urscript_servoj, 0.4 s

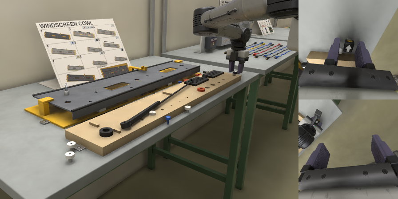R joints 88 40 -63 89 87 -115 48, 566 -256 319, 0 0 -100, 0 -100 0, 94. L joints 76 6 -97 74 78 -78 6, 537 -47 8, 0 0 -100, -90 -43 0, 35. Torso joints 371. Base. Camera -566 878 344, 87 -36 -34, -38 -93 2
servoj([1.5293, 0.6977, -1.1014, 1.5510, 1.5257, -2.0128, 0.8353]) # right
rq_move(0) # right
servoj([1.3201, 0.1010, -1.6974, 1.2927, 1.3694, -1.3623, 0.0998]) # left
rq_move(159) # left
set_torso([0.371])
set_base([0.000, 0.000, 0.0000])

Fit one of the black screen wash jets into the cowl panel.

servoj([1.3111, 0.0984, -1.7003, 1.2853, 1.3623, -1.3559, 0.0951]) # left
rq_move(254) # left
set_base([0.000, 0.000, 0.0002])
